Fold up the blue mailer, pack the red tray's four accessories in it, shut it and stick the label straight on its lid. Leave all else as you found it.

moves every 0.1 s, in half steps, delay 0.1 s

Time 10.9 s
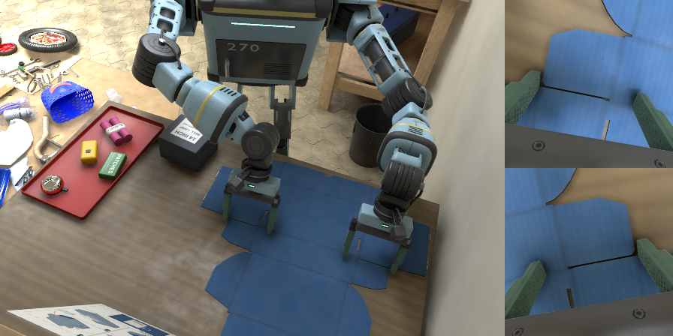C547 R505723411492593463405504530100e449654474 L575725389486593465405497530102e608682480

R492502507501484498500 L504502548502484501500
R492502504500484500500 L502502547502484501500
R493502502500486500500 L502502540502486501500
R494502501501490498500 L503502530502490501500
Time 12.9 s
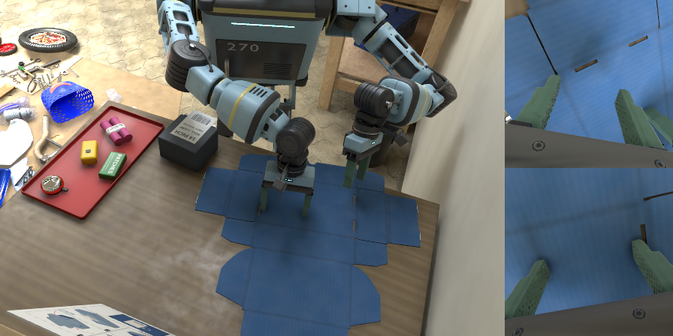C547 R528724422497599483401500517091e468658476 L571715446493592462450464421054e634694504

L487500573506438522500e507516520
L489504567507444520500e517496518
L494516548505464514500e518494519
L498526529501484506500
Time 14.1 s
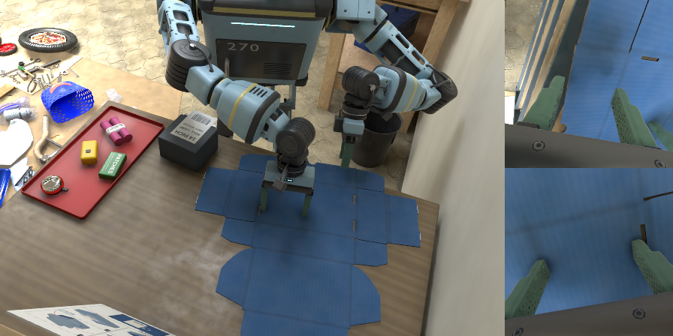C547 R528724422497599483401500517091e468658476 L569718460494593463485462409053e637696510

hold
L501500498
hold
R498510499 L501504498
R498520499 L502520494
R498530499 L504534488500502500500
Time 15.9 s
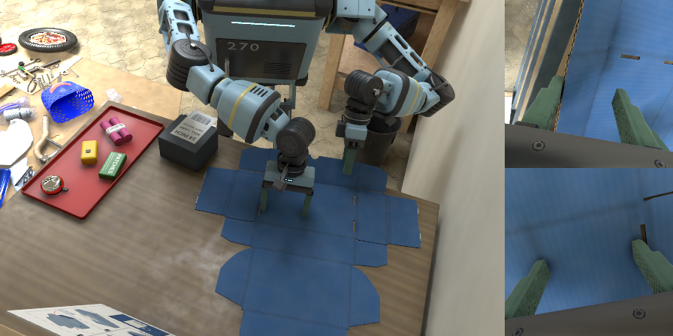C547 R528724422497598482402500517091e468658476 L569713450494593464484463408054e632695503

L491476453e481484468
L491484453
L490496450
L491504446496500502500
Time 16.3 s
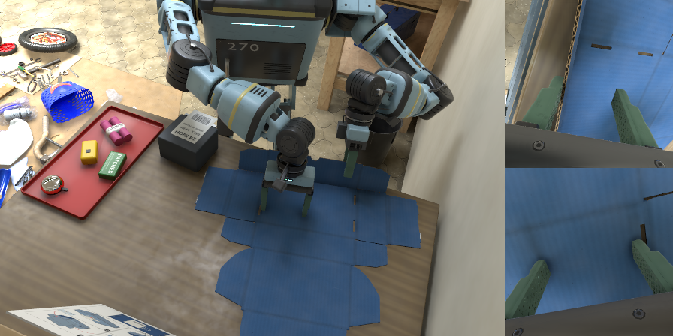C547 R528724422497598482402500517091e468658476 L567709442494593464484463409054e628693497

L492514444492500501500
L493522450489500502500
L494520465
L497514480
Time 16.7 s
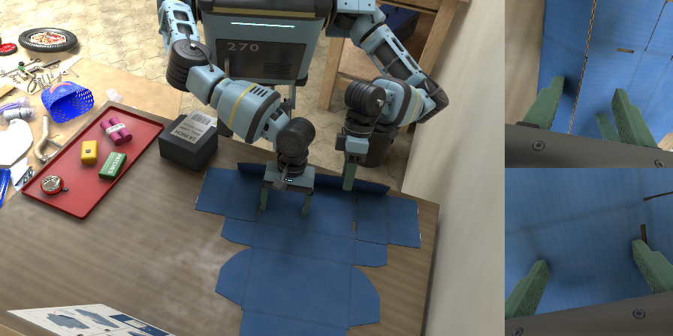C547 R528724422497598482402500517091e468658476 L565712432493591459484458411053e625694496

hold
hold
hold
L502488507506500499500
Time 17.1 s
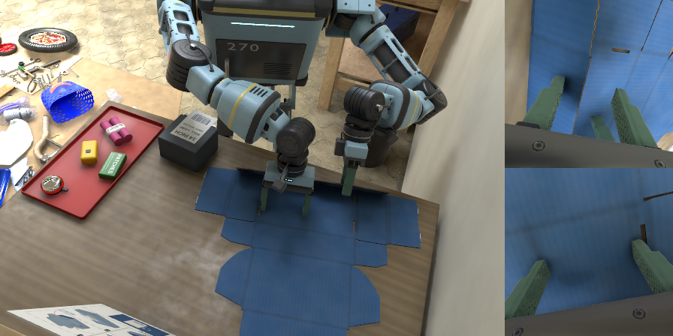C547 R528724422497598482402500517091e468658476 L565712431493591459484458411053e625694496

L507468520511500498500e504476491
R497534500 L523454530510500500500e526454499
L540452540510500497491e549438515
L558464549514498495500e559434528
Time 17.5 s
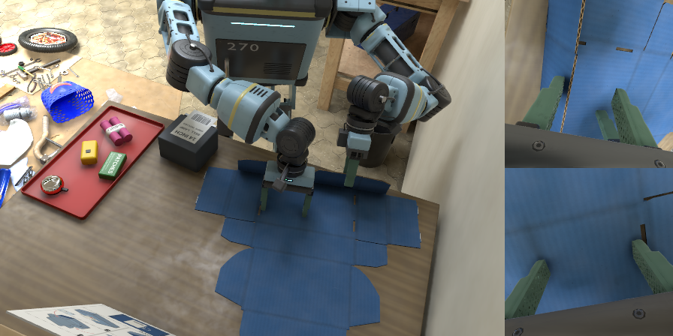C547 R528724422497598482402500517090e468658476 L570704438494594466483465408046e630685496

L569482555520498493484e561438536
L571498559528498489500e552440537
L568510559534498485491e541438532
L562526550532498484500e533452530
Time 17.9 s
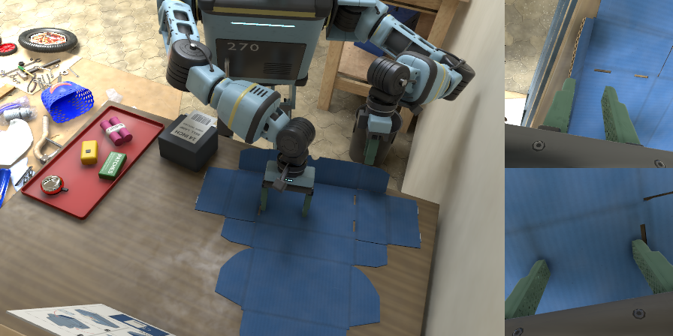C547 R528724422497598482402500517090e468658476 L583701450501598481483481403023e642671504

L555542540524500485500e524480528
L537560521510500490500e516504525
L522574501496500492521
L510566477480502497500
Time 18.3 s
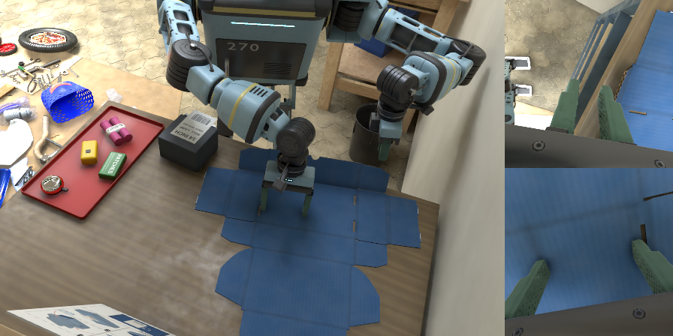C547 R528724422497598482402500517090e468658476 L593712458510599494482496402022e646671509

L503552462472504504540
L494532455482502514526
L490522454501500521534
L480522457519500525500
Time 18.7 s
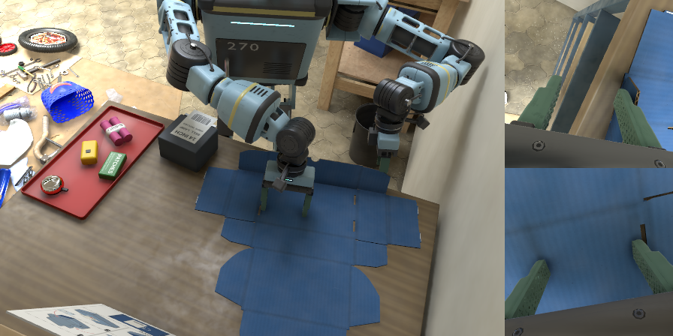C547 R528724422497598482402500517090e468658476 L592719450501598478481479404077e648673513

L473520462531500526530
L463504472531500521500
L453490482527502513506
L446494489519502512500
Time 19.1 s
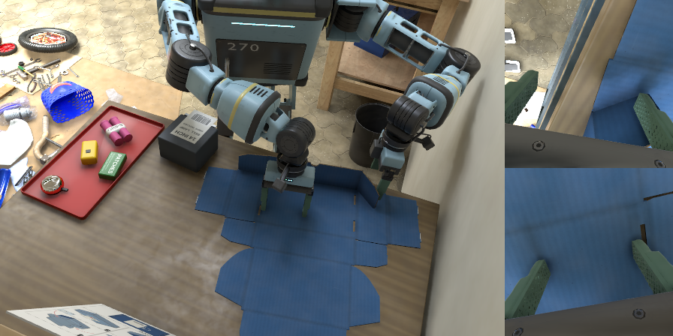C547 R528724422497598482402500517090e468658476 L586721445487599497483495402105e640676503

L443498492510500513484e475504471
L445502493504500508500e478502476
L446502494500500503476
L451502498
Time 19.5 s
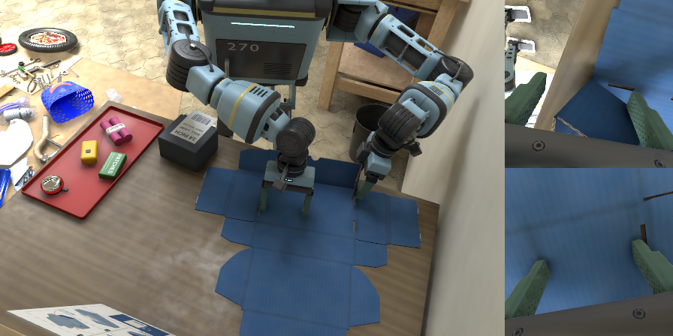C547 R528724422497598482402500517090e468658476 L574720444480598504483500402082e635677497

L460502502500500500470
L469502504
L476504505500500500490
L484504501500500500477
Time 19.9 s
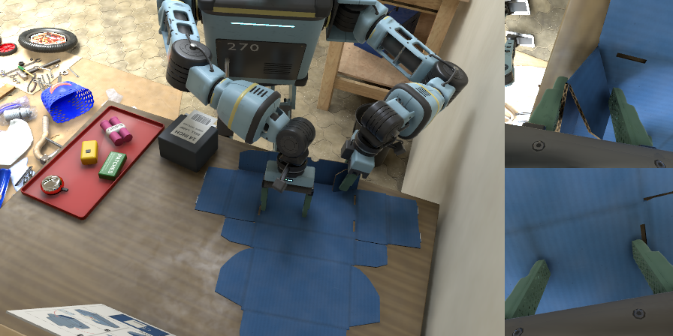C547 R528724422497598482402500517090e468658476 L565720445480598503483500401043e632678494

L491502496500500500490
L496502495502500501490
L498502496502500501490
hold
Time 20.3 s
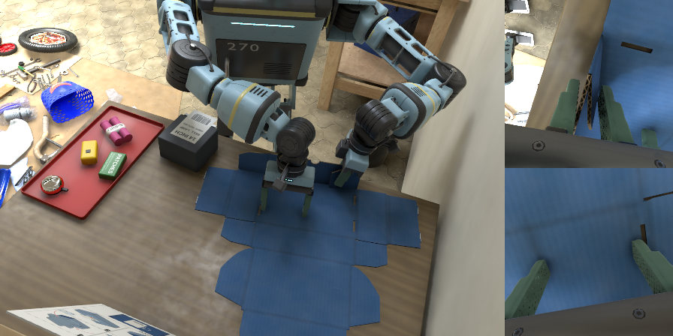C547 R528724422497598482402500517090e468658476 L564720445479598504483500401022e631678494

hold
hold
L501502498500500500493
L501502498500500500493
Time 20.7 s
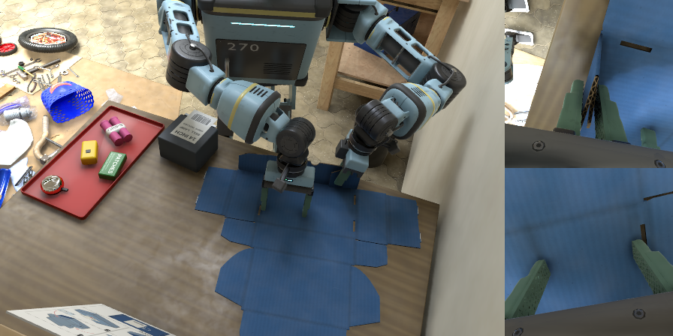C547 R528724422497598483401500517090e468658476 L564720445479598503483499401012e631678494

R498534499 L502502501503502500495
L503502500504502498495
L502502501504502498495
hold
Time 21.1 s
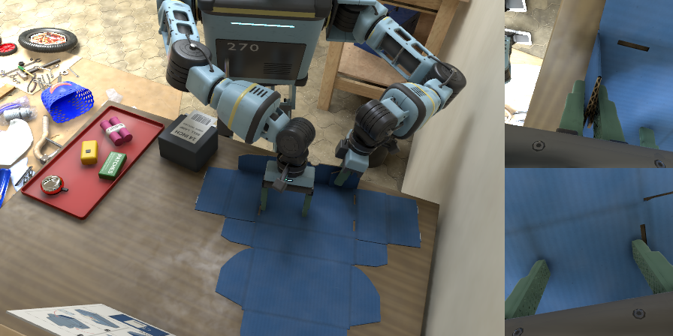C547 R528724422497598483401500517090e468658476 L564720444479598502483498401011e631679494

hold
L506502499503502500519
L508498496503502500532
L510472493503500500500
L510444490503500500514
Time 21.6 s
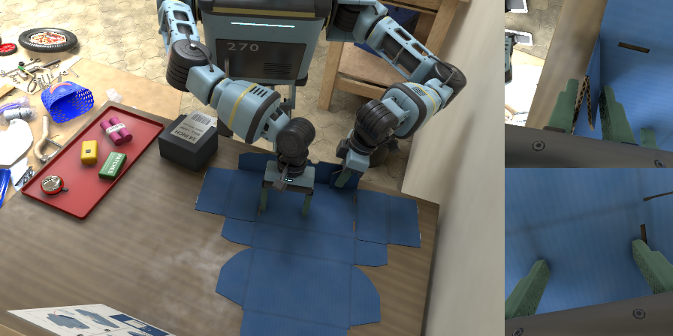C547 R528724422497598483401500517090e468658476 L565717444479598503483499401043e631677494

L517422485
L524416478500506500507
L536436469498526499500
L546466462495550496508e494470491
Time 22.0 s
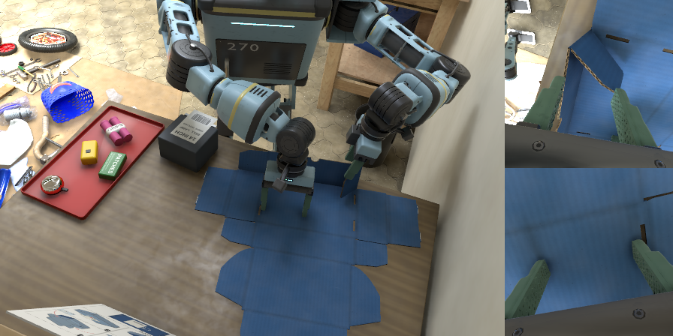C547 R528724422497598483401500517090e468658476 L570701440480598504474499403053e631670491

L549488459492562497500
L547500461491564496508
L548506464491566496500
L549504462491566496508
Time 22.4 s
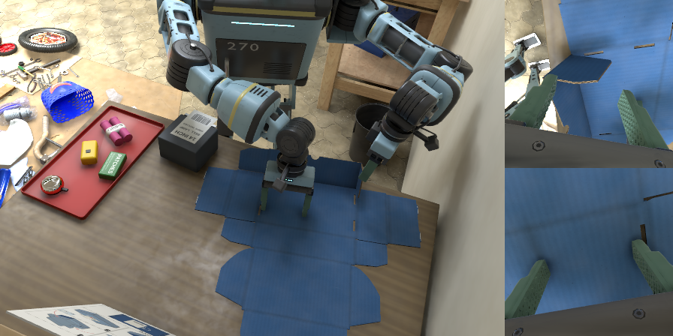C547 R528724422497598483401500517090e468658476 L580699433485599506437495423069e629667490

L547506461491566496500
L546514462491566496510
L547528465491566496500
L547544465491566496510e502502501
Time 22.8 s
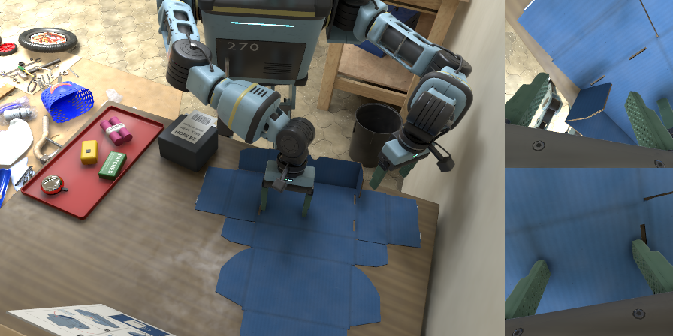C547 R528724422497598483401500517090e468658476 L591701425491600505405493469087e628666489

L545566467491566496500e503510502
L543580470491562496503
L531582479492544497500
L518570486497526498500
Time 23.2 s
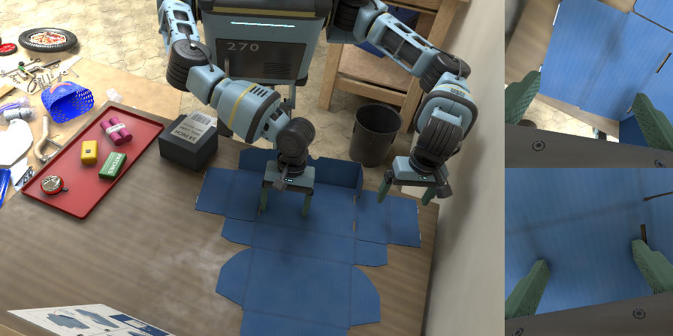C547 R528724422497598483401500517090e468658476 L599715420496600502401495510100e629670490

L506558492498512499500
L499544494
L500526497
hold
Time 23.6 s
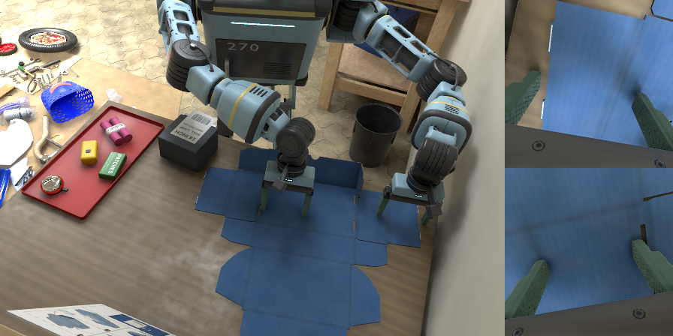C547 R528724422497598483401500517090e468658476 L601726419496600501402496518100e628674490

hold
L500508497
L500510497
hold
hold
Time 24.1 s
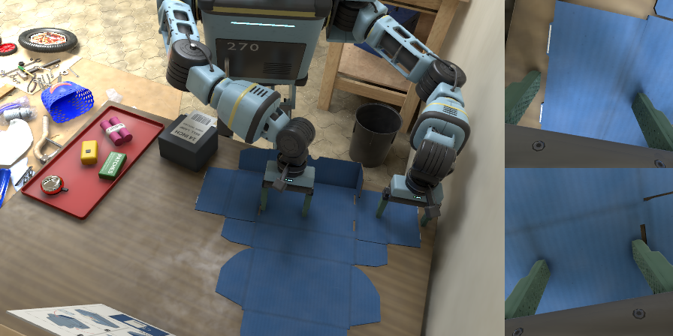C547 R528724422497598483401500517090e468658476 L601726419497600500402497518100e628674490

L492508497
L486506499
L481506498
L484506498
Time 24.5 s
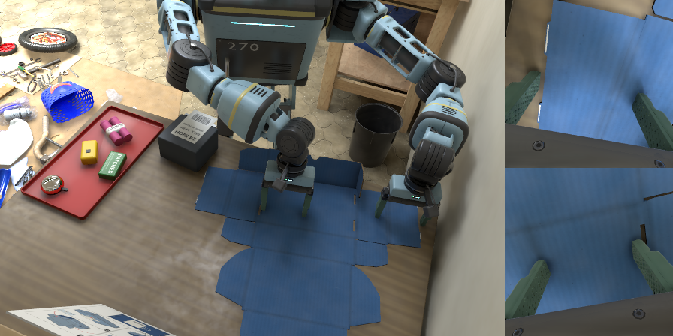C547 R528724422497598483401500517090e468658476 L599726419498600500402498517101e628675490

L488502496
L490498497
L490492497
L490488497502500504496
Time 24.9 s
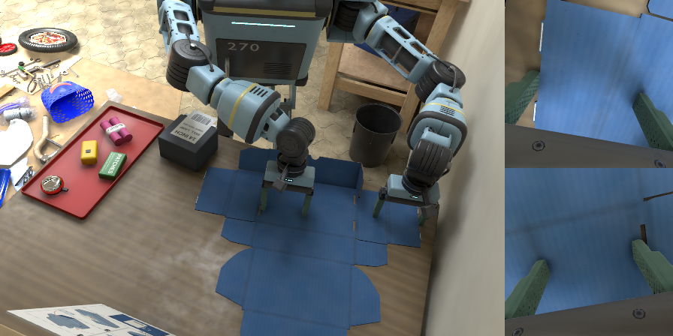C547 R528724422497598483401500517090e468658476 L599725419498600500402497517102e628674490

L487482497501500506500
L487478497501500508500
L486470499503500510487
L486466499503500512475
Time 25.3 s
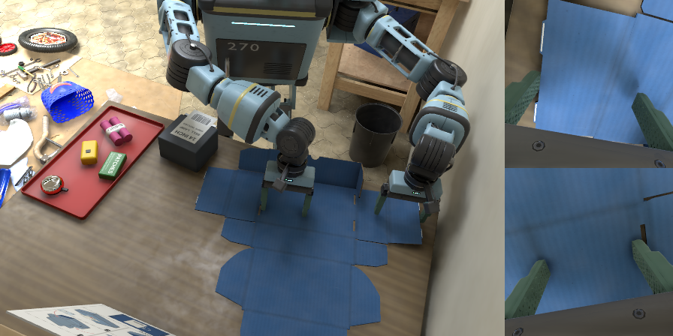C547 R528724422497598483401500517090e468658476 L599720419495600500402495517091e628672490

L478468499505502514500e500484497
R499502494 L502508494500500497500e500502500
hold
hold
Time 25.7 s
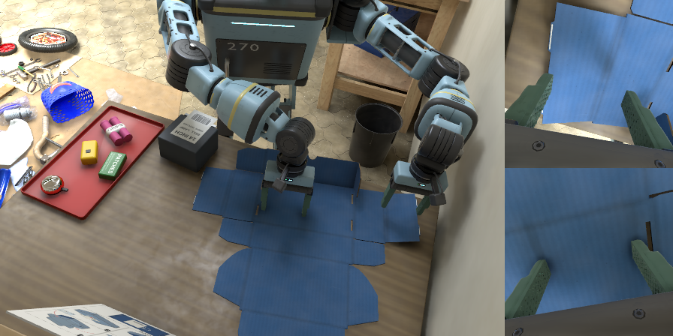C547 R528724421497599484401500517090e468658476 L599719419495600501402495517075e628672490

hold
hold
R500510500 L502502501500500500522
R500518500 L504508501500500497525
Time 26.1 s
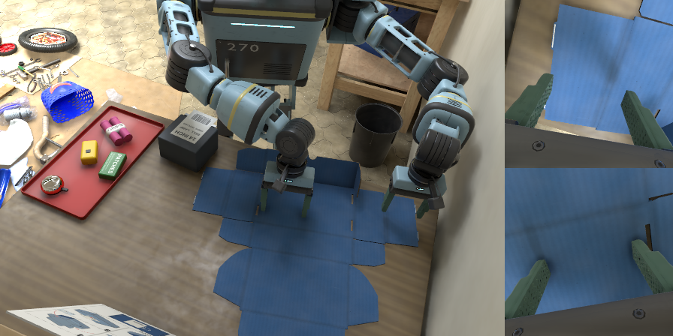C547 R528724421497598483401500517090e468658476 L599718419495600501402495517077e629672490

R500526500 L504524501
R500534500 L501538498
L501540498
L500534497
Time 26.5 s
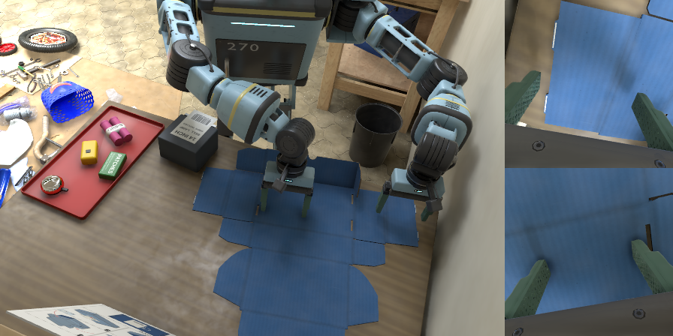C547 R528724421497598482401500517090e468658476 L599723420496600501401496517100e629674491

L501520496
hold
hold
R500536500 L492504497
